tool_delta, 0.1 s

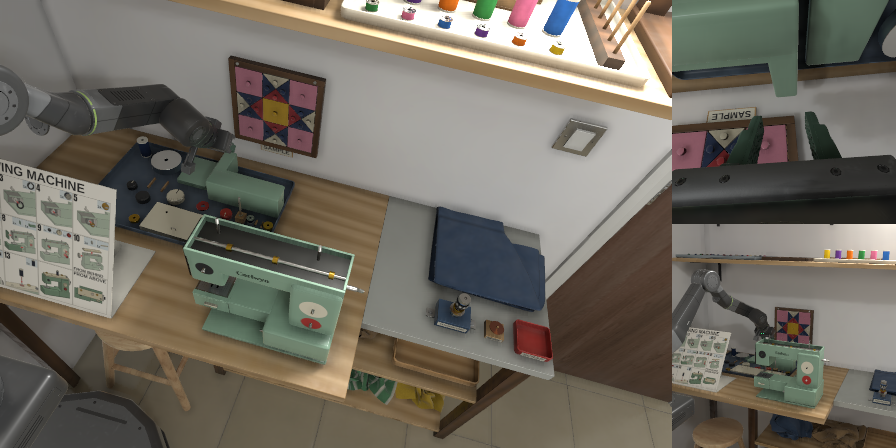R -214 747 858, 16 77 62, -97 0 25, 44. Base. Camera 892, 9 77 63, 99 -12 0

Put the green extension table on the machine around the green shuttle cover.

R504500503 B500500500
